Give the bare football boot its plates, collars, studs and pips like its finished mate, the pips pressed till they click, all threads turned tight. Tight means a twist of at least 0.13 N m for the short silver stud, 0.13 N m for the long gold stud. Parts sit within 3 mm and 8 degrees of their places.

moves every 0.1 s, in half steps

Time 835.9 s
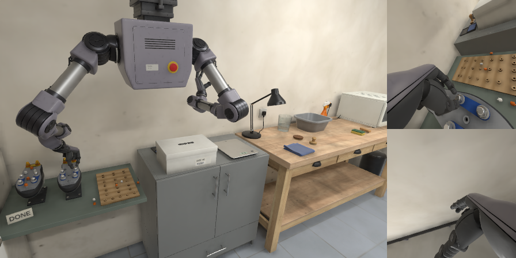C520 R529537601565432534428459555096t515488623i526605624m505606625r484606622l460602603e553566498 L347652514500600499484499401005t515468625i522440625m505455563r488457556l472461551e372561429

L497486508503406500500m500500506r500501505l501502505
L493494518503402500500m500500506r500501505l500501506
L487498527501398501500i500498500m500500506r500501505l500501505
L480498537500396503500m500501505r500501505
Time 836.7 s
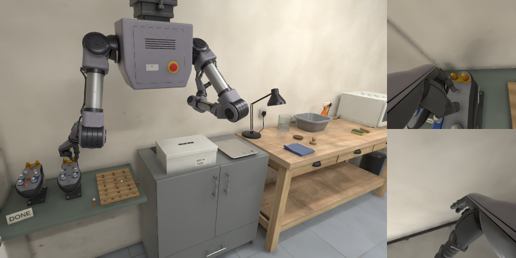C520 R529537601565432534428459555096t515488623i526605624m505606625r484606622l460602603e553566497 L339650527501600500597499475012t515473625i522435625m505457574r489460566l473462559e407585454

L474498553499398501500
L477498548499398501500m500500501
L480498545497396500500
L483500537497396500500
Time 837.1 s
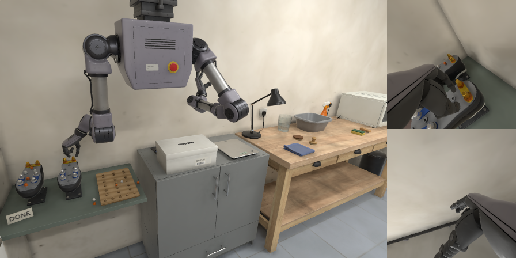C520 R529537601565432534428459555096t515488623i526605624m505606625r484606622l460602603e553566498 L334649537501600501587499549012t515473625i522435625m505457574r489460566l473462559e404590483

L490502527497396500500
L496510516499396499500
L500522508499396499500
L501528504499396499500
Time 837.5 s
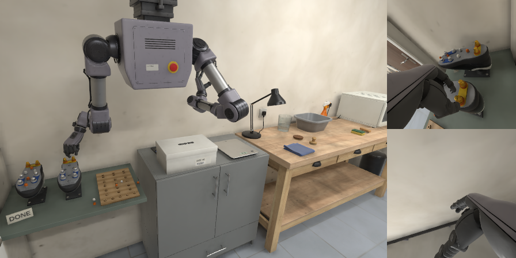C520 R529537601565432534427459555096t515488623i526605624m505606625r484606622l460602603e553566498 L332652541500600501531499595012t515473625i522435625m505457575r489460566l473462559e391587504

L501526501499396499500
L501514501499420499500
L500506500499458499500
hold
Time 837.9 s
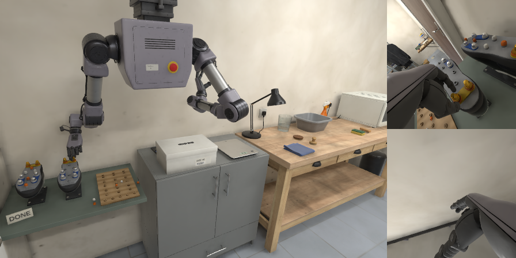C520 R528537601565432534427459555096t515488623i526605624m505606625r484606622l460602603e553566498 L332656541500600500475500597012t515473625i522435625m505457575r489460566l473462559e381582512

L503500500
hold
hold
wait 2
Lt500495500i500502501
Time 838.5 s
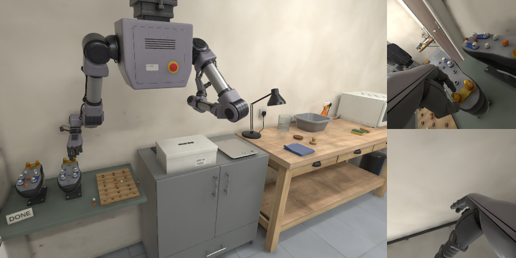C520 R529537601565432534428459555096t515488623i526605624m505606625r484606622l460602603e553566498 L333656541500600500475500597012t515473625i522435625m505457575r489460566l473462559e381582512

Lt500494500i500503501
L500500500500502500500t500494500i500505500
Li500507500
L499500499500502500500t500500499i500507499
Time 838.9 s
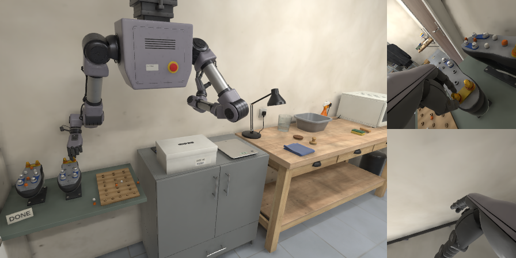C520 R529537601565432534428459555096t515488623i526605624m505606625r484606622l460602603e553566498 L333656541500600500476500597005t515468625i522439626m505457575r489460566l473462559e381582512

L499500499500506500500t500494498i499506498m500500499
L500502500500528500500t501488496i499509496m500500497r500500497l500500498
L500500500500556500500t502489497i500506497
L500500497500582500500t502492498i500505498m500500497r500500497l500500497
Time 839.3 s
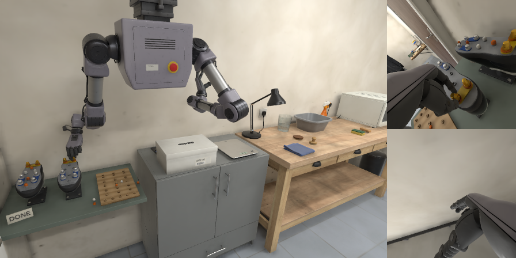C520 R529537601565432534428459555096t515488623i526605624m505606625r484606622l460602603e553566498 L333656541501600500496500600003t515466624i522440625m505457572r489460564l473462558e385584510

L500500497501598501500t501492498i499507498m500500497r500500497
L497500497501606501500t500491498i499509497m500500497l500500498
L497502497500606503500t501490497i499510496m500500497r500500497l500500498
L497502497500606503500t501488497i499511496m500500497r500499497l500500498
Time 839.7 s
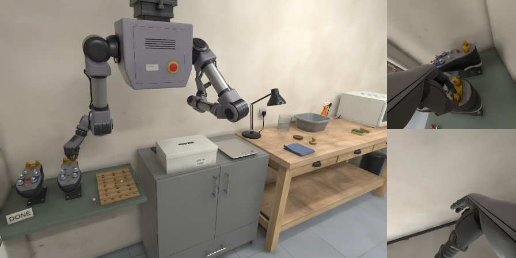C520 R529537601565432534428459555096t515488623i526605624m505606625r484606622l460602603e553566498 L332656541501600500565499576003t514466624i521441625m505457568r489460560l473462555e397589497

L499500499501606501500t502486496i499512496m500500497l500499498
L497500500500606500500i499513495m500500497r500499498l500499498
L497500500501606501500m500500497r500499498l500499498
L497500500501606501500m500499498l500499498
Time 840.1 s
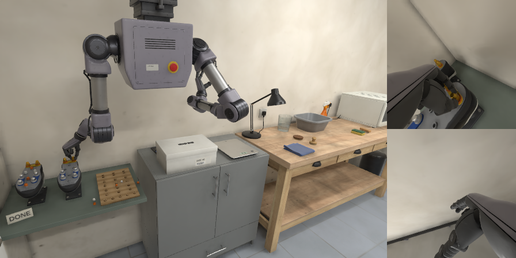C520 R529537601565432534428459555096t515488623i526605624m505606625r484606622l460602603e553566498 L332656541501600499598499519002t514465624i522441625m505457565r488459558l473461553e403590478

L497500500503606500500t504486495r500499499
L496500501501608499500
L497500503501606499500
L497500503503604500500
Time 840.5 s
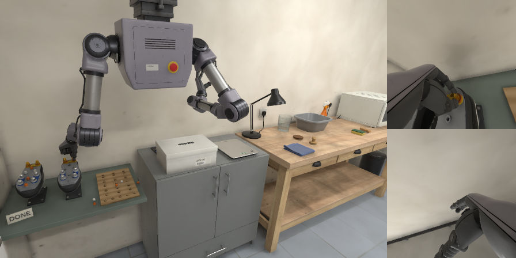C520 R529537601565432534427459555096t515488623i526605624m505606625r484606622l460602603e553566498 L331656541500600498577499436002t515466624i521441625m505456563r488458556l472461551e395587462

L497500503503600500500
L499500504501600499500
L499500504500600497500
L501500504500602497500
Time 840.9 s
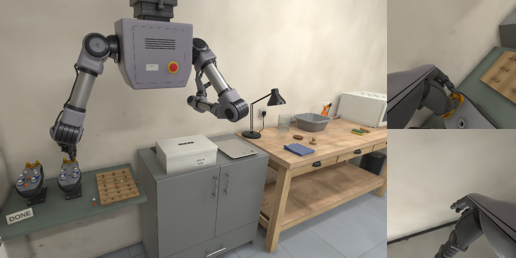C520 R529537601565432534427459555096t515488623i526605624m505606625r484606622l460602603e553566498 L331656541499600499514499401003t515466624i521441625m505456563r488458556l472461551e378581456

L501500504500606497500
L501500504501606496500
L503500503501606496500
L503500503500606497500
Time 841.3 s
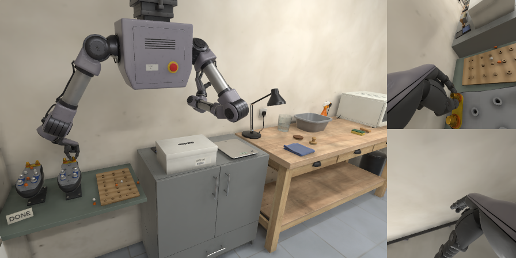C520 R528537601565432534428459555096t515488623i526605624m505606625r484606622l460602603e553566498 L331656542499600500441499419003t515466624i521441625m505456563r488458556l472461551e365578468

L503500503499606499500
L504500501499606499500
L504500501499608499500
L504500501497606497500
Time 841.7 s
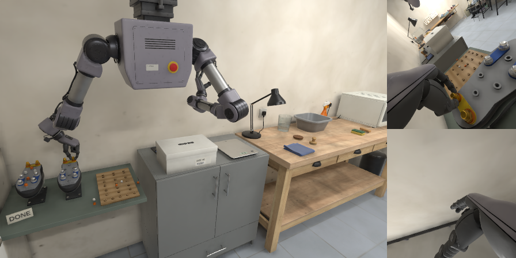C520 R528537601565432534428459555096t515488623i526605624m505606625r484606622l460602603e553566498 L332656542499600501401499484002t515466624i522441625m505456563r488458556l472461551e363579491

L504500501496604499500
L504498501497572500500
L503498500497530500500
hold
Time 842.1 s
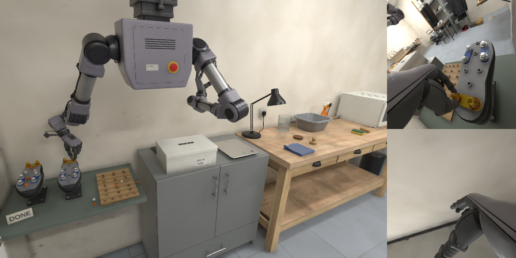C520 R529537601565432534428459555096t515488623i526605624m505606625r484606622l460602603e553566498 L332656542500600501406499535003t515466624i521441625m505456563r488458556l472461551e366578506

Lt501490497i499509497m500499499r500499499l500499499
L503500500500500500500t501494498i500505498
Lt500497499i500502499r500501500l500500501
Lt500499500i500499500m500501501r500501501l500501501
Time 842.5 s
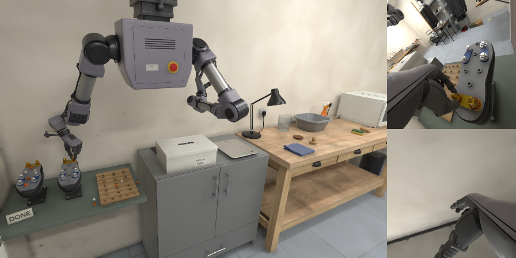C520 R529537601565432534428459555096t515488623i526605624m505606625r484606622l460602603e553566498 L332656542500600500406500535005t515467624i522441625m505455563r488457556l472460551e366578506

L500500500500488500500t500499500
L500500500500474500500t500500499i500499500
L497500500500444500500i500499500
L497500500500414500500t500502500i500498500
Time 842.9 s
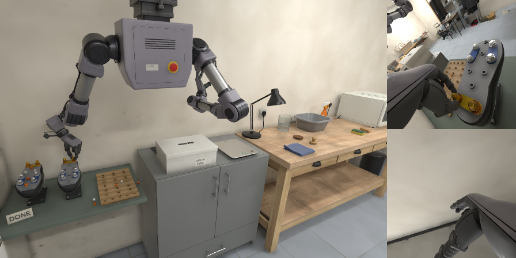C520 R529537601565432534427459555096t515488623i526605624m505606625r484606622l460602603e553566498 L332656542499600500401499514006t515468624i522439625m505456564r488458556l472461552e364578501

L496500499500396500500t500503500i500497500
L497500497501392499500t501503500
L497500500503390500500m500500502r500500501l500500501
L496500499503390500500m500501506r500501505l500501504
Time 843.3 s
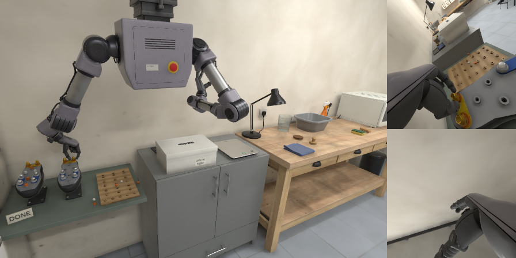C520 R529537601565432534427459555096t515488623i526605624m505606625r484606622l460602603e553566498 L331656542499600499414499449010t515471624i522436625m505456564r488458556l472461552e363579478

L499500499503392500500i500499500m500501507r500502506l500502505
L499500496503390500500m500500506r500502506l500501505
L500500497503392500500t499501501m500500504r500501505l500501504
L500498497504394501500m500500503
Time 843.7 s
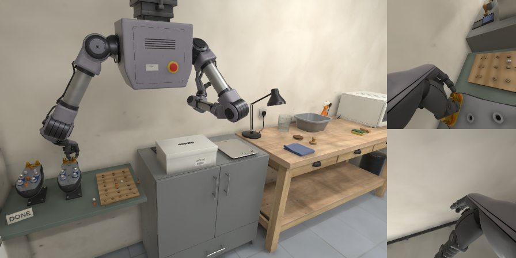C520 R529537601565432534428459555096t515488623i526605624m505606625r484606622l460602603e553566498 L331656541501600498486498401011t515472624i522435625m505457572r489460564l473462558e371579459

L500498500503394503500
L501500499503394503500
L501500499500396503500
L501500499500398503500
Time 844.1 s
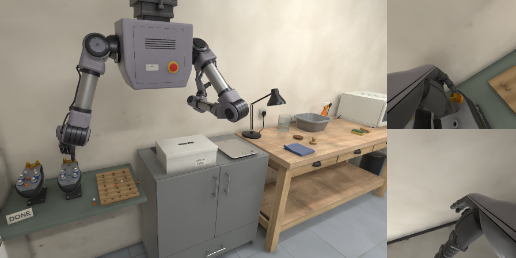C520 R529537601565432534428459555096t515488623i526605624m505606625r484606622l460602603e553566498 L331656541501600500551499414012t515473625i522435625m505457574r489460566l473463559e390585458

L501500499500394503500
L503500500500392503500
L501498501499392504500
L501498501497390503500
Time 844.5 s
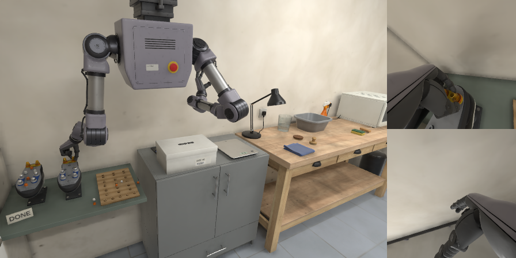C520 R529537601565432534428459555096t515488623i526605624m505606625r484606622l460602603e553566498 L331656540501600501599499483012t515473625i522435625m505457574r489460566l473463559e402589471

L503498500499390501500
L503498500499390501500
L501500501497392500500
L501498504497392500500
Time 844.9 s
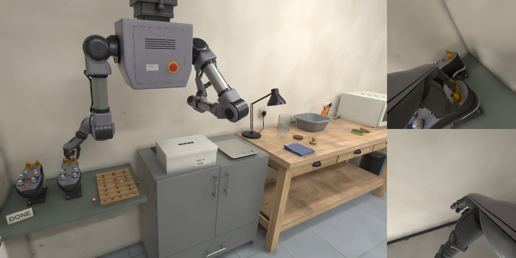C520 R529537601565432534427459555096t515488623i526605624m505606625r484606622l460602603e553566498 L332656540501600501581499559012t515473625i522435625m505457574r489460566l473463559e400590490

L503498503497388500500
L503498503497390500500
L500498503499392499500
L500498503499392499500
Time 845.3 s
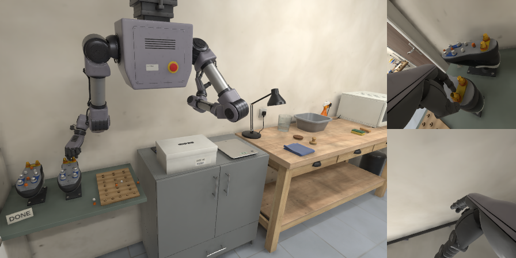C520 R529537601565432534427459555096t515488623i526605624m505606625r484606622l460602603e553566498 L333656541499600501514499599012t515473625i522435625m505457574r489460566l473463559e388586507

L499496501497414497500
L500496500497458497500
hold
hold
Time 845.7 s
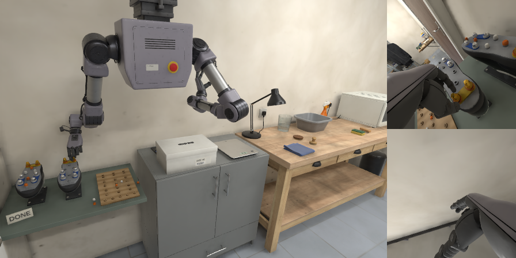C520 R529537601565432534427459555096t515488623i526605624m505606625r484606622l460602603e553566498 L333656541500600500475500597012t515473625i522435625m505457574r489460566l473463559e381582512

hold
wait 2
Lt501495500i500502501
L499500501t501494500i500503501
Lt500494500i499505500
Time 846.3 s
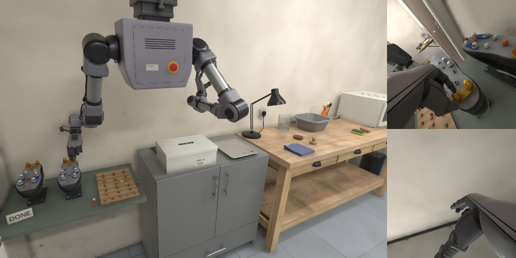C520 R529537601565432534428459555096t515488623i526605624m505606625r484606622l460602603e553566498 L333656541500600500475500597006t515468625i522437626m505457574r489460566l473463559e381582513

L500500500500502500500t500495500i500507500
Lt500500499i500506500
L500500500500506500500t501495498i500505498
L499500499500530500500t501489497i499509496m500500498r500500498l500499499
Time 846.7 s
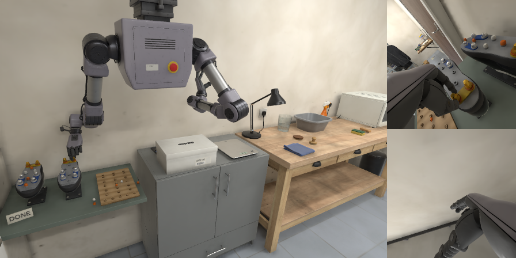C520 R529537601565432534428459555096t515488623i526605624m505606625r484606622l460602603e553566498 L332656541500600500480500598004t515467624i522441626m505457574r489460566l473463559e381582513

L499500499500556500500t502483495i499513494m500500497r500500497l500500497
L500500497501580501500m500500497r500500497
L500500497501596501500i499514495m500500497r500500497l500500498
L500500497500606500500m500500497r500500497l500500498
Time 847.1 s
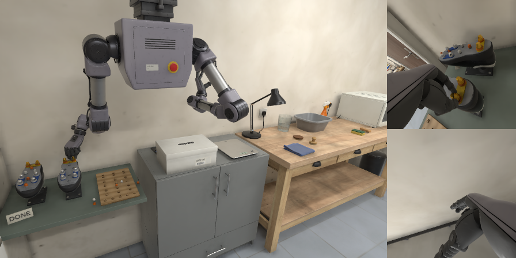C520 R529537601565432534428459555096t515488623i526605624m505606625r484606622l460602603e553566498 L332656541501600500540499592002t514466624i521441626m505457570r489460562l473462556e391587505

L497500497500604500500m500500497r500500497l500500498
L497502497501606501500
L497500497501608501500m500500497r500499497l500499498
L497500500501606501500
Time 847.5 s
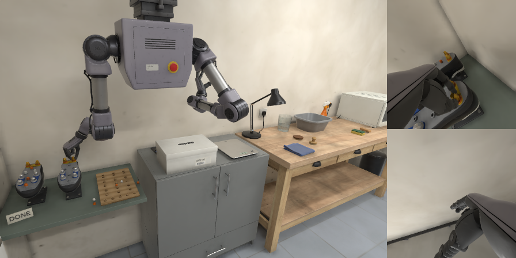C520 R529537601565432534428459555096t515488623i526605624m505606625r484606622l460602603e553566498 L332656541501600499593499536002t514466624i521441626m505457566r488459558l473462553e401590488

L497500500501606501500m500500497r500499498l500499498
L497500500501604501500
L497500500503606500500m500499498r500499499l500499499
L496500501503608500500
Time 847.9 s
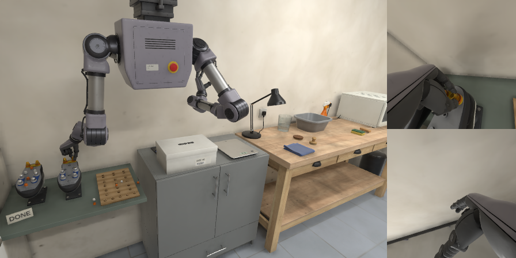C520 R529537601565432534427459555096t515488623i526605624m505606625r484606622l460602603e553566498 L331656541500600499592499462002t514466624i521441626m505456563r488458556l472461552e401589469

L496500501501606499500
L497500503501604499500m500499499r500499499l500499499
L497500503501602499500
L497500503501600499500
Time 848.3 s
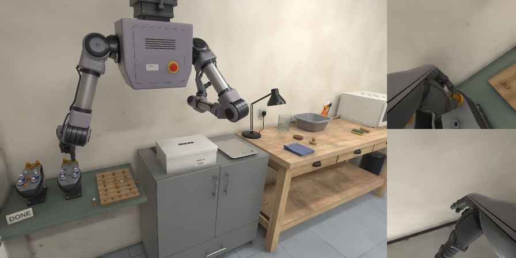C520 R529537601565432534427459555096t515488623i526605624m505606625r484606622l460602603e553566498 L331656541499600499548499412003t514466624i521442626m505455562r488457556l472460551e388584458

L499500504501600499500
L499500504500604497500
L500500503500602497500
L500500503501604496500
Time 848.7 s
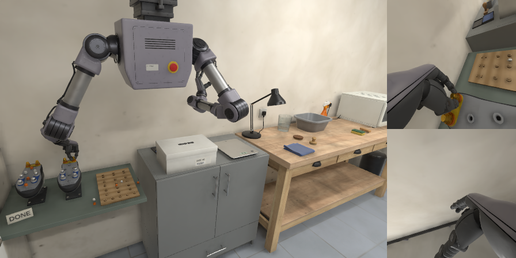C520 R529537601565432534427459555096t515488623i526605624m505606625r484606622l460602603e553566498 L331656542498600499467499406003t514466624i521442626m505455562r488457555l472460551e370579460

L501500504500608497500
L501500504500606497500
L503500503500608497500
L503500503499606499500
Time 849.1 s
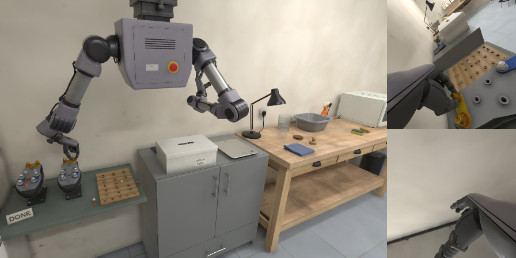C520 R529537601565432534428459555096t515488623i526605624m505606625r484606622l460602603e553566498 L331656542499600501414499448003t514466624i521441626m505455562r488457555l472460551e362579479

L503500503497606500500
L504500501496604499500
L504500501496602499500
L504500501499572499500
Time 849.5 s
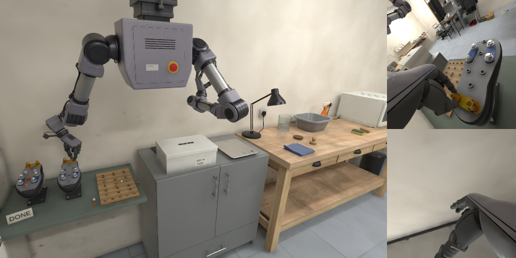C520 R529537601565432534428459555096t515488623i526605624m505606625r484606622l460602603e553566497 L332656542500600501404499529003t515466624i521441626m505455562r488457555l472460551e365578503

L503500503499530499500
L501500501
hold
Lt503487496i499512495
Lt501495498i499505498
L501500501500498500500t499500500i500499500
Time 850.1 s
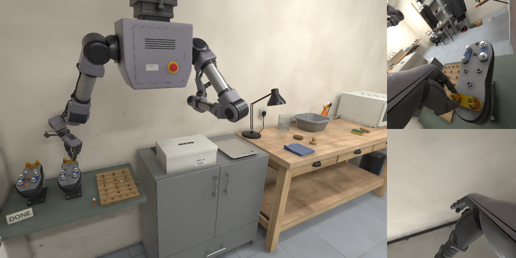C520 R529537601565432534428459555096t515488623i526605624m505606625r484606622l460602603e553566498 L332656542500600500406500535004t515466624i521441626m505455562r488457555l472460551e366578507

L501500501500488500500t500501500
L500500503500474500500i500499500
L499500501500444500500i500499500
L497500500500412500500t500502500i500498500
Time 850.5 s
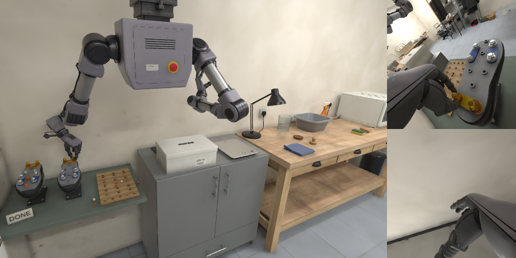C520 R529537601565432534427459555096t515488623i526605624m505606625r484606622l460602603e553566498 L332656543500600500401500514006t514468624i522439626m505455562r488457555l472460551e364578502

L496500496500396500500t500505500i500495500m500501502r500501502l500501502
L496500496501390499500t501506500i501495500m500501507r500502506l500501504
L497500497503392500500t500503500i500497500m500501509r500503507l500501504
L499500499503392500500m500501507r500502506l500501505
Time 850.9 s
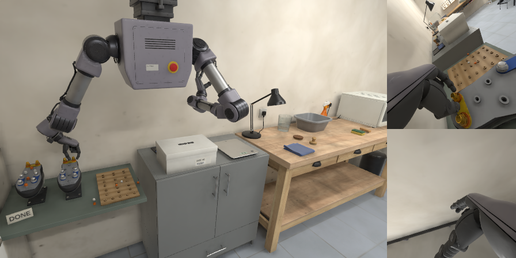C520 R529537601565432534427459555096t515488623i526605624m505606625r484606622l460602603e553566498 L331656542499600499419499441013t515473624i522434626m505456569r489459561l473461554e363579478

L499500499503390500500t500499500i500501500m500500505r500500505l500501504
L497500497503392500500r500500503l500501504
L499500496503392500500
L501500496503392500500m500500501r500500501
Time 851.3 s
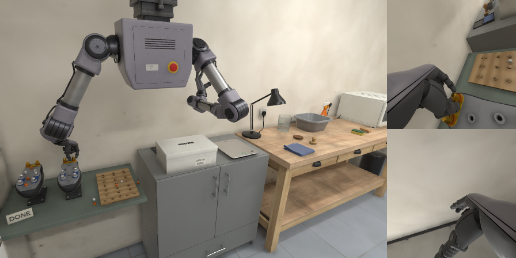C520 R528537601565432534428459555096t515488623i526605624m505606625r484606622l460602603e553566498 L331656542500600499487499401012t515472624i522435626m505456573r489460565l473462559e371579459

L501500499501396501500
L501500499501396501500
L501500499500396503500
L500500497500396503500
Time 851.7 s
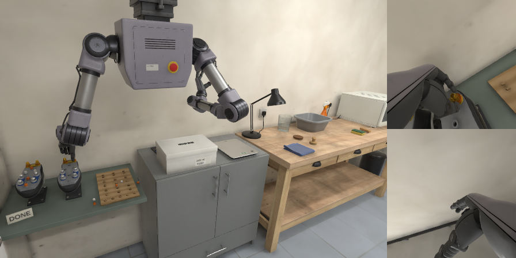C520 R529537601565432534428459555096t515488623i526605624m505606625r484606622l460602603e553566498 L331656541502600499558498419012t515472624i522435626m505457574r489460566l473462560e389585458

L501500499500394503500
L501500499499390504500
L503498500499392504500
L503498500499392501500
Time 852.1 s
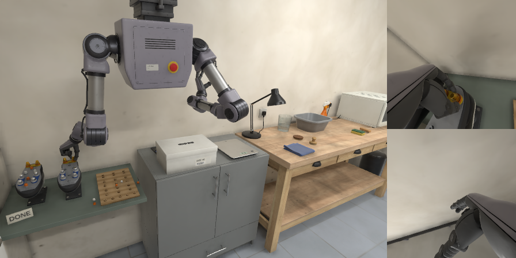C520 R529537601565432534428459555096t515488623i526605624m505606625r484606622l460602603e553566498 L331656541501600501599499483012t515472624i522435626m505457574r489460566l473462560e402589471

L503500500499390501500
L503500500496390501500
L504498501497390500500
L501498501497388500500
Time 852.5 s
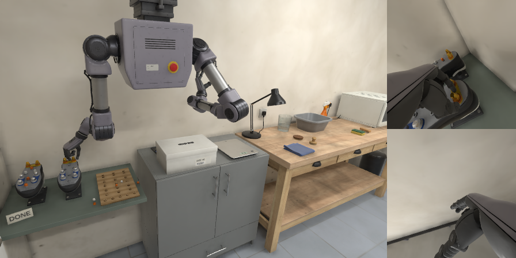C520 R529537601565432534427459555096t515488623i526605624m505606625r484606622l460602603e553566498 L332656541501600501580499560012t515472624i522435626m505457574r489460566l473462560e400590491

L501498501497392500500
L501498501497392500500
L501498501499392499500
L500498503497390497500
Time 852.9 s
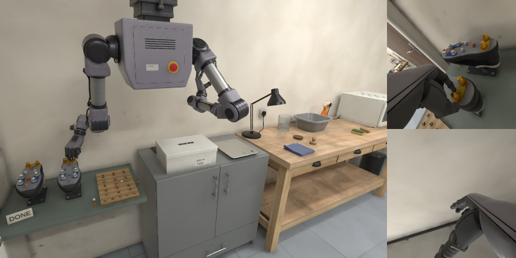C520 R529537601565432534427459555096t515488623i526605624m505606625r484606622l460602603e553566498 L333656541499600502514498599012t515472624i522435626m505457574r489460566l473462560e388586507

L499496501497414497500
L499496501497456497500
L503500497499488499500
hold
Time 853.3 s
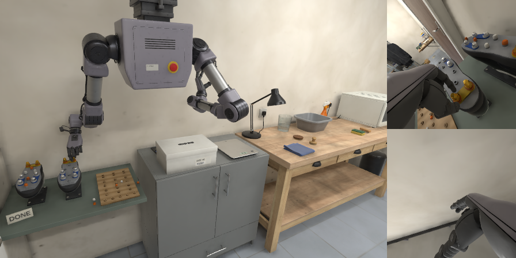C520 R529537601565432534427459555096t515488623i526605624m505606625r484606622l460602603e553566498 L333656541500600500475500597012t515472624i522435626m505457574r489460566l473462560e381582512

hold
hold
Lt500496500i499505500
Lt500495500i499506500
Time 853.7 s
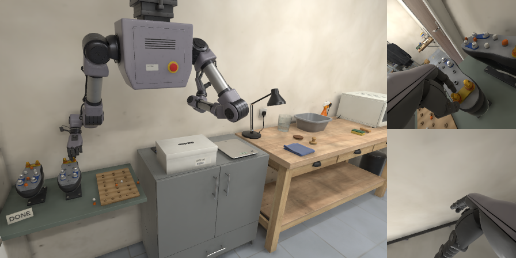C520 R529537601565432534428459555096t515488623i526605624m505606625r484606622l460602603e553566498 L333656541500600500475500597009t515470625i522437626m505457574r489460566l473462560e381582512

Lt500495500i499506500
L500500500500502500500t500495500i499507500
Lt501499500i500503499
L501500499500506500500t501494498i499508497m500500499r500500499l500500499
